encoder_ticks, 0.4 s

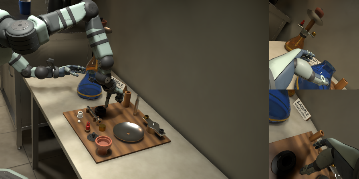R joints 110 15 -40 111 -38 35 -10, 420 -450 77, 0 -1 -100, 94 -34 0, 74, tips 13 -4 105, 20 82 106, 5 82 105, -9 34 55. L joints 58 -2 54 56 -49 18 -10, 528 -192 122, 11 -99 0, -99 -11 0, 76, tips 13 5 104, 18 -83 106, 3 -84 105, -10 -84 102. Torso joints 726. Base. Camera -751 -937 834, 84 28 -46, 39 -91 15
3299,2224,1593,3306,1618,2446,1937,74,13,-4,105,20,82,106,5,82,105,-9,34,55,2707,2023,2657,2685,1495,2251,1929,76,13,5,104,18,-83,106,3,-84,105,-10,-84,102,726,0,0,2048

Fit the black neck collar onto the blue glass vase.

3299,2232,1578,3308,1571,2439,1876,74,13,-4,104,20,82,106,5,83,105,-9,34,55,2708,2017,2660,2676,1502,2250,1934,76,13,5,104,18,-83,105,3,-83,105,-11,-85,102,726,0,0,2048
